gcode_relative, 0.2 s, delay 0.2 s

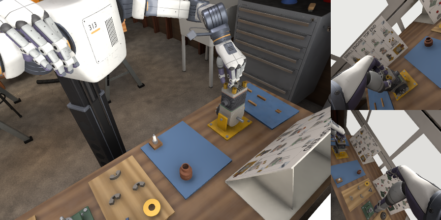R 292 -345 495, 0 0 -100, 100 0 0, 96, tips 15 -12 123, 21 106 124, 4 106 125, -13 107 122, -28 104 102. L 558 61 217, 0 0 -100, -78 63 0, 9, tips 15 -30 124, 15 -64 125, 7 -44 74, -10 -40 66, -21 -39 59. Base. Camera 659 -577 668, -37 65 -67, 91 41 -10

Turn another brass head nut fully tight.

T2 G91 G1 X0.0 Y0.0 Z0.0 A0.0 B0.0 C0.0 S9.0
